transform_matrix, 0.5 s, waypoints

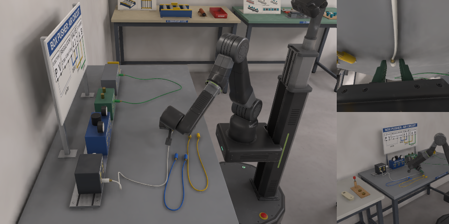R 448 149 17, -11 -69 -71, 99 -16 0, 29. Base. Camera 559 1241 791, -7 -84 -53, -100 6 3
matrix: 0.114 0.988 -0.109 0.448 0.704 -0.157 -0.693 0.149 -0.701 0.002 -0.713 0.017; gripper: 0.029
base: 0.000 0.000 0.000

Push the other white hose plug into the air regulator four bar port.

matrix: 0.110 0.988 -0.106 0.449 0.704 -0.153 -0.694 0.149 -0.702 0.002 -0.713 0.028; gripper: 0.000
